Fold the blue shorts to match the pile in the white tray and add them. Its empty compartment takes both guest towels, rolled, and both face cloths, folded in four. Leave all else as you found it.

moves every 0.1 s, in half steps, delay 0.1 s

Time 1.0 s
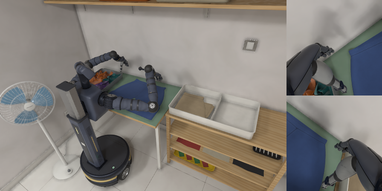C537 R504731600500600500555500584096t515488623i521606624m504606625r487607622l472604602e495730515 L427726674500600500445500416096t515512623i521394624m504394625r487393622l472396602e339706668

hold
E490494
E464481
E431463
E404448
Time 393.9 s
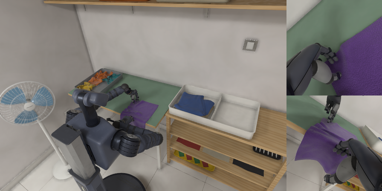C537 R437783526501594535550469581073t515503624i521591625m504591625r488591622l472593608e498755457 L453777593500599484448486416031t515476625i523430625m506430625r490460566l479461559e371738540

hold
hold
hold
hold
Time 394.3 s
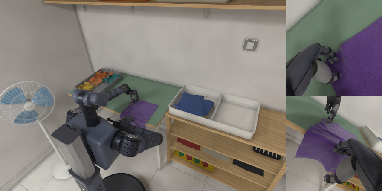C537 R437783526501594535550469581073t515503624i521591625m504591625r488591622l472593608e498755457 L453777593500599484448486416031t515476625i523430625m506430625r490460566l479461559e371738540

hold
hold
Lm499499500
hold
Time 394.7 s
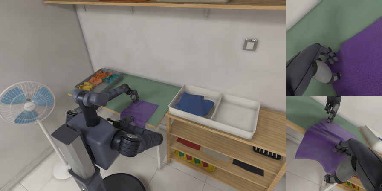C537 R437783526501594535550469581073t515503624i521591625m504591625r488591622l472593608e498755457 L453777593500599484448486416031t515476625i523430625m506430625r490460566l479461559e371738540

hold
hold
Lm500499501
Lm501499501
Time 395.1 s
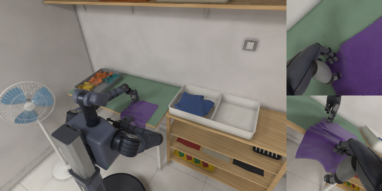C537 R437783526501594535550469581073t515503624i521591625m504591625r488591622l472593608e498755457 L453777593500599484448486416031t515476625i523430625m506430625r490460566l479461559e371738540

hold
hold
R506488498t500510500i500491500m500492500r500492500l500493501
R510474498t500514500i500487500m500488500r500488500l500489501 L502502499m500499500
R516464498499500503500t500513500i500488500m500488500r500488500l500487501e515482505 L502504499
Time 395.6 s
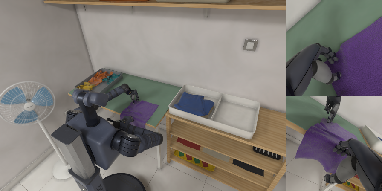C537 R437782526501594535550469581070t515505624i521589625m504589625r488590622l472591608e498755457 L453777593500599484448486416031t515476625i523430625m506430626r490460566l479461559e371738540

R521458498497500503500t500511500i500488500m500488500r500488500l500488500e519478505 L500506500
R524460501t500501500i500499500m500496500r500494500l500494500e519480503 L500506500
R523468504496500501500t501508499i500495499m500498499r500494500l500496500 L500506500
R526476507496500501500t500501500i500497500m500496500l500497500
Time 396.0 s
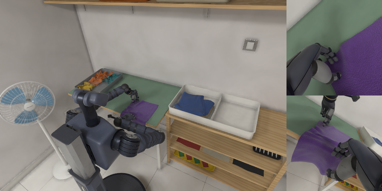C537 R441773525500594534551471581041t515519624i521574625m504575625r488574622l472575609e502751458 L453777593500599484448486416030t515476625i523431625m506431625r490460566l479461559e371738540

R527484508494498502500t500503500m500495500r500497500
R529490512493496505500t499502500i500497500 L502506499i501498500
R533492517493496505500t501514497i500494499m500498499
R537492522495496504500t500502500i500499500m500499500 L503506501497500499500
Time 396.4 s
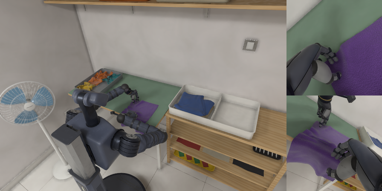C537 R447770527497595530550476583034t515522624i521571625m504571625r488571622l472573609e507748457 L453778593500599484448486416030t515476625i523431625m506431625r490460566l479461559e371738540

R539494523495496504500t501507499i500496500m500497500e529480491 Li500498501m501497502
R540494525493496505500t499494502i500502501m500500501 L503504503
R542494529493496505500 L503504503i500497501m501496502
R542496530493496505500 L503506503m500495502
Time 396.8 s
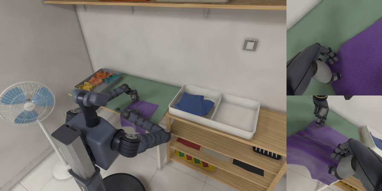C537 R455768531494597525548481585024t516529623i521567625m504568625r488571622l472573609e513745454 L453778594501599483448486416029t515476625i524431625m506433625r490460566l479461559e372738540

R543496532493496505500t500498500m500501500 L504506505m500494502
R542496535495496504500 L504506505i500496501m500493503
R540498536495496504500 L505506507m500492503
R538498536493496505500e512480502 L505504507m500491503
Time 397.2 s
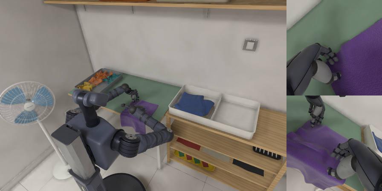C537 R464767538490597520546487588031t515524624i521570626m504570626r488571622l472573609e516742453 L454778594500599483448486416029t515476625i524432625m506433625r490460566l479461559e373738540

R538500534493496505500e510478504 L505506507i501495501
R536500535495496504500 L505506507m501490502
R533502534495496504500 L502506506
R532500537494496502500 L503506507m501490502
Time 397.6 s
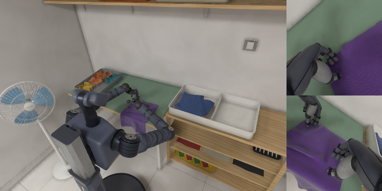C537 R473767546485598515543493590031t515524624i521570626m504570626r488571622l472573609e518737454 L455777595500599483448486416030t515476625i524431626m506432625r490460566l479461559e374737540

R533502539494498502500 L505506507i500496500m500490502
R534504540493498503500 L506506509m500490502
R534506542493496505500 L504506509
R532506543495496504500 L504506509i500496500
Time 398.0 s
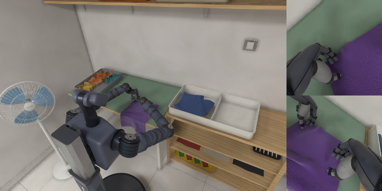C537 R480767554483598509541499591031t515524624i521570626m504570626r488571622l472573609e517734458 L455777596500599483448486416031t515476625i524430625m506430625r490460566l479461559e375736540

R532508541494496502500 L503506507
R532508541494496502500 L503506507
R533510539494496502500 L504506509
R528512536495496504500 L506506509i501498501
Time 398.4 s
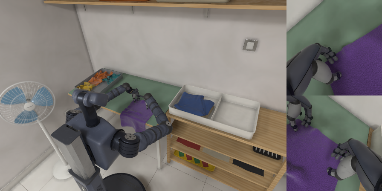C537 R486768561481598505539503592031t515524624i521570626m504570626r488571622l472573609e514732461 L456777597501599483448486416032t515476625i523429625m506430625r490460566l479461559e376736540

R527512534495496504500 L506506509m500491503
R523512532494496502500 L504506509
R521516526494496502500 L504506509
R517524521 L504508509
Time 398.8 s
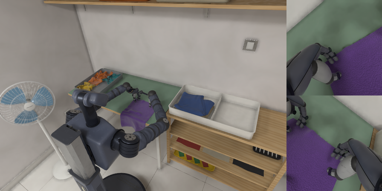C537 R491771568478597500535508593031t515524624i521570626m504570626r488571622l472573609e509729467 L457777599501599483448486416031t515476625i524430626m506430625r490460566l479461559e378735541

R514530518498500501500 L506508509i500498500
R509528511 L506506509m501490503
R507524508 Lm501489503
R502516506
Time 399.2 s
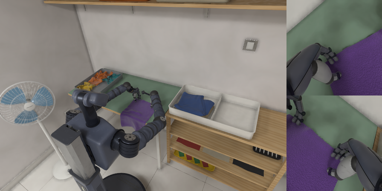C537 R494776572477597497534511593031t515524624i521570626m504570626r488571622l472573609e505729470 L457777600501599483448486416030t515476625i524430625m506431625r490460566l479461559e380735541

R501506502
L501508504
hold
hold
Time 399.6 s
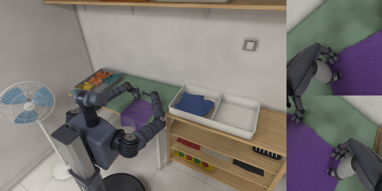C537 R494777572477597498534510593031t515524624i521570626m504569625r488570622l472573609e505730470 L458777600501599483448486416031t515476625i524429625m506431625r490460566l479461559e380734541

B501500500
Rr500501500 Li500499501m500489503 B509500500
Rm499502500 B522500500
B537500500
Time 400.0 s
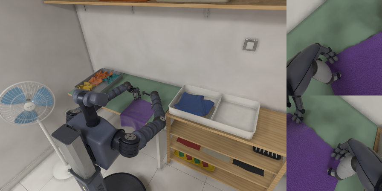C537 R496777575477597498534510593031t515524624i521570626m504570625r488570622l472572609e507730474 L459777603501599484448486416033t515476625i524429626m506428626r490460566l479461559e382735544

Rm500501500 B548500499
Li500501500m500492502 B553500499
Rm501499500 Li500501499m500495501 B551500500
Rm500499500 B544500500
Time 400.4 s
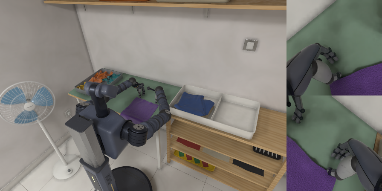C537 R507778592477597498534510593032t515524624i521570626m504571625r488571622l472573609e516730487 L470778620501599483448486416032t515476625i524429626m506429626r490460566l479461559e391734558

B532500500
B516500500
Lm501492502
Rm500502501 Lm501491503
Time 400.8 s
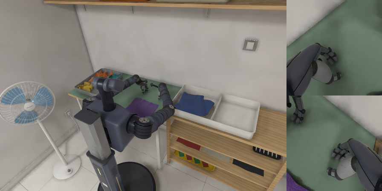C537 R513778602477597497534511593031t515524624i521570626m504569625r488569621l472573609e523730499 L476778630500599483448486416030t515476625i524430625m506431625r490460566l479461559e399734570

Lm501492502
hold
Lm501495502
hold
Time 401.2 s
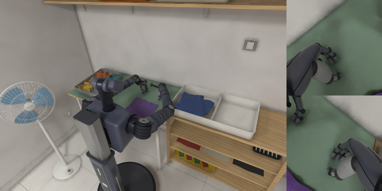C537 R513778601477597498534510593031t515524624i521570626m504570625r488571622l472573609e523730499 L476778629500599483448486416032t515476625i524430625m506429625r490460566l479461559e398734570

hold
Lm500495502
hold
L500500500500500500500m500496502
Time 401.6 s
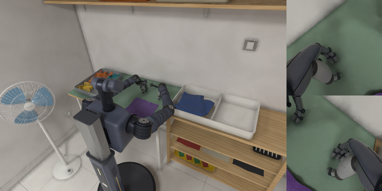C537 R513778601477597498534510593031t515524624i521570626m504570625r488571622l472573609e523730499 L476778629501599483448486416032t515476625i524430625m507429626r490460566l479461559e398734569

hold
Lm500497501
hold
Lm500498500
Lm500499500
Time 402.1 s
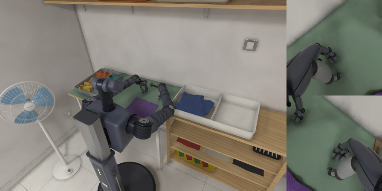C537 R513778601477597498534510593031t515524624i521570626m504570625r488571622l472573609e523730499 L476777629501599484448486416032t515476625i524430625m507428626r490460566l479461559e398734570

hold
R499496498 L499498498
R495486493 L495488493m499500500
R492478486 L490478485m500501499
R487472477 L487472477m500503499
R483476473 L484476472
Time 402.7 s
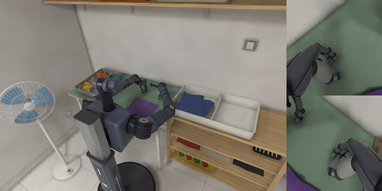C537 R512775600477597498534510593031t515524624i521570626m504570626r488571622l472573609e525730498 L475775628501599483448486416032t515476625i524430625m506428626r490460566l479461559e396735570

R480488471 L481486469
R480498467 L479498463
R477502464 L475502460
R474500461 L475500458
